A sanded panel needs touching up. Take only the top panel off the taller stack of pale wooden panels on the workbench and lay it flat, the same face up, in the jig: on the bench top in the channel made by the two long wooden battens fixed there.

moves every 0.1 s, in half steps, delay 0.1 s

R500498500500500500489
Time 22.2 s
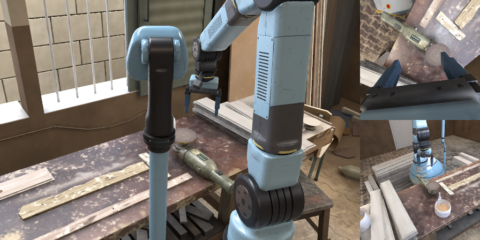C528 R527634517500600500401500513094e557513430

R505500504500498500500
R513502513500496500500
R527504528500492500500
R540510546500486500500
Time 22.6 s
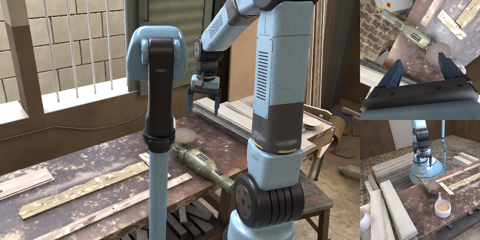C528 R530635520500600500400500510083e557513433

R557514561500480500500
R568518576500472500500
R573520580500466500500
R574520581502462499500
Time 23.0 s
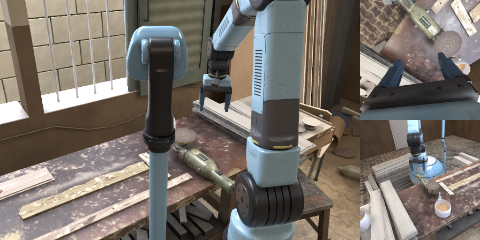C528 R543639535500600499400500490083e557516446

R574520581502462499500
R573520580502462499500
R573520580500462500500
R573520580500462500500
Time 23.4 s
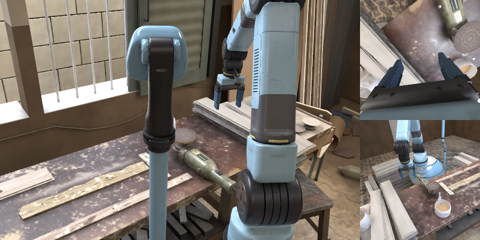C528 R559644553500600500407500463083e562522462

R572526582502462499500
R573532580502464499500
R568542576503470501500
R561550568501478502500
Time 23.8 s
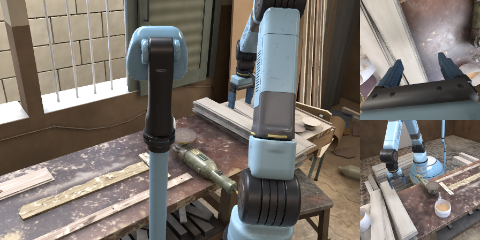C528 R574651570500600500420500440083e569530478

R547554553502486499500
R531556535502494499500
R515546517
R508534505
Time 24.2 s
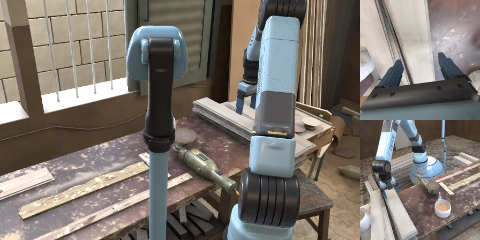C528 R582663578500600500424500435083e574539489

R500516500
R499504498
hold
hold
